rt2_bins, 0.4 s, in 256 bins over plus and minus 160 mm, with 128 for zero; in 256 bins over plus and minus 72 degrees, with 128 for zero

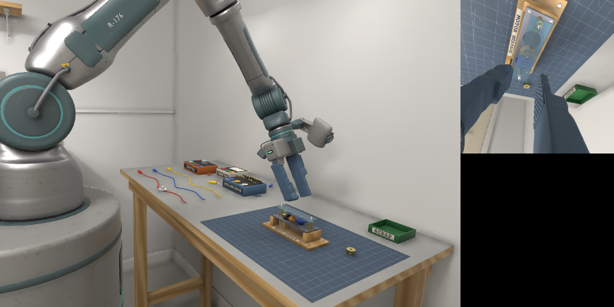R 610 -82 112, 20 -39 -90, 98 15 15, 36. Base. Camera 35 -644 344, 52 84 -17, 85 -52 4

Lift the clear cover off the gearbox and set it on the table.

0 127 125 123 127 128 122 152 128 128 128
